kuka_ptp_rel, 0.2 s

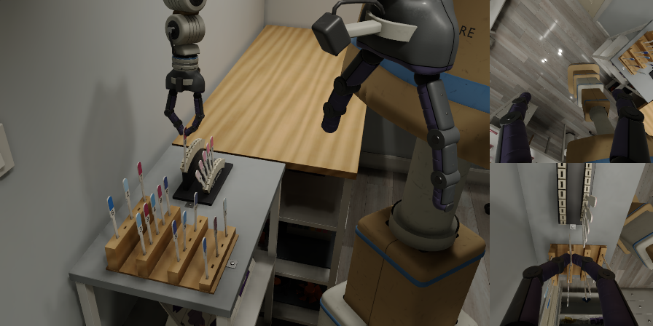R joints 80 83 -109 102 -54 -2 -28, 288 -492 212, 11 12 -99, -70 71 1, 0, tips 0 -7 145, 0 5 146. L joints 135 18 -108 96 -84 41 -107, 369 178 536, 0 0 -100, 0 -100 0, 126, tips 0 75 146, 0 -74 147. Torso joints 721. Base. Camera 672 441 770, -43 -72 -54, -87 50 2

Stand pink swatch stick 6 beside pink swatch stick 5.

R: PTP_REL {A1 -2.15, A2 7.16, A3 -0.57, A4 0.04, A5 2.41, A6 2.26, A7 -7.25}
L: PTP_REL {A1 -0.03, A2 -0.02, A3 -0.08, A4 -0.12, A5 0.01, A6 0.00, A7 -0.12}
